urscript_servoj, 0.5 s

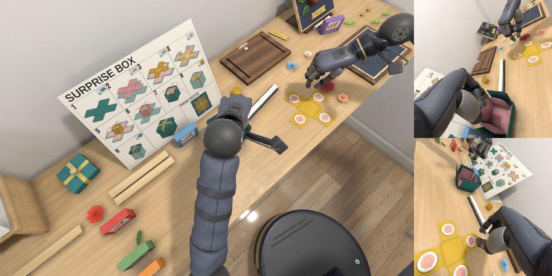R joints 80 50 -84 90 106 -47 -31, 594 -163 106, 5 13 -99, 48 87 14, 4, tips 15 33 124, 16 61 126, 7 43 74, -10 40 66, -21 39 60. L joints 46 33 -28 104 60 -77 -5, 583 130 152, 14 -14 -98, -69 70 -20, 0, tips 21 -45 81, 17 -48 125, 6 -43 75, -10 -40 66, -23 -39 60. Torso joints 636. Base. Camera 369 318 653, 39 -15 -91, -48 -88 -6
servoj([1.3943, 0.8738, -1.4723, 1.5623, 1.8417, -0.8253, -0.5352]) # right
rq_move(244) # right
set_thumb([0.015, 0.033, 0.124]) # right
set_index([0.016, 0.061, 0.126]) # right
set_middle([0.007, 0.043, 0.074]) # right
set_ring([-0.010, 0.040, 0.066]) # right
set_little([-0.021, 0.039, 0.060]) # right
servoj([0.7949, 0.5686, -0.4925, 1.8211, 1.0448, -1.3460, -0.0795]) # left
rq_move(255) # left
set_thumb([0.021, -0.045, 0.081]) # left
set_index([0.017, -0.048, 0.125]) # left
set_middle([0.006, -0.043, 0.075]) # left
set_ring([-0.010, -0.040, 0.066]) # left
set_little([-0.023, -0.039, 0.060]) # left
set_torso([0.636])
set_base([0.000, 0.000, 0.0000])

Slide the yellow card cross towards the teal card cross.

servoj([1.3949, 0.8691, -1.4727, 1.5604, 1.8390, -0.8251, -0.5315]) # right
rq_move(243) # right
set_index([0.015, 0.061, 0.126]) # right
set_ring([-0.010, 0.040, 0.065]) # right
set_little([-0.021, 0.039, 0.059]) # right
servoj([0.7912, 0.5737, -0.4889, 1.8267, 1.0478, -1.3459, -0.0795]) # left
set_middle([0.006, -0.043, 0.074]) # left
set_little([-0.022, -0.038, 0.060]) # left
set_base([-0.001, 0.000, -0.0268])
